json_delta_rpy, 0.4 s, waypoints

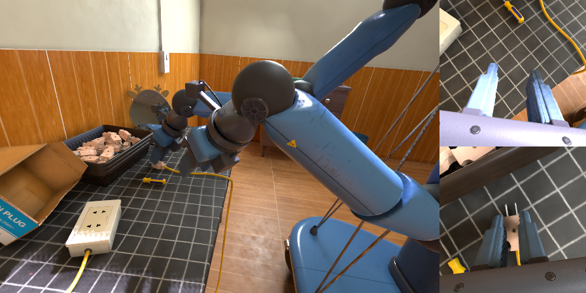R 724 -70 553, 47 -16 -87, -31 -95 0, 18. L 545 146 666, 48 -43 -76, -67 -74 0, 36. Camera 450 513 879, 12 -91 -40, -99 -16 7

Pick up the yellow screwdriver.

{"right": {"position": {"x": -0.3, "y": 0.7, "z": 16.5}, "grip": 0.31}, "left": {"position": {"x": 0.1, "y": -0.1, "z": 0.0}}}
